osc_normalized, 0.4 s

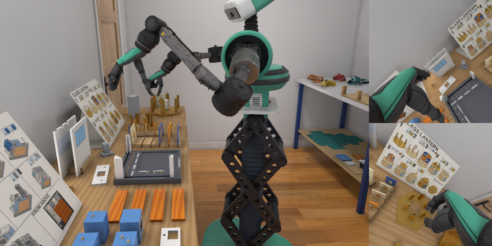R 511 -129 188, 3 0 -100, 98 17 3, 17, tips 15 31 124, 24 62 125, 6 63 125, -10 41 66, -21 39 60. L 398 447 336, -1 1 -100, -99 -14 1, 96, tips 15 12 123, 21 -106 124, 4 -106 125, -13 -107 122, -28 -104 102. Base. Camera -20 1393 513, 23 -93 -30, -97 -23 -2

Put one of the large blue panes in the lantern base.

[-0.255, 0.611, -0.014, -0.002, 0.016, -0.003, 0.65, 0.000, 0.000, 0.000, 0.000, 0.000, 0.000, 0.000, 0.000, 0.000, 0.000, 0.000, 0.000, 0.000, 0.000, 0.000, 0.000, 0.000, 0.000, 0.000, 0.000, 0.000, -1.00, 0.000, 0.000, 0.000, 0.000, 0.000, 0.000, 0.000, 0.000, 0.000, 0.000, 0.000, 0.000, 0.000, 0.000, 0.000, 0.000, 0.000, 0.000]
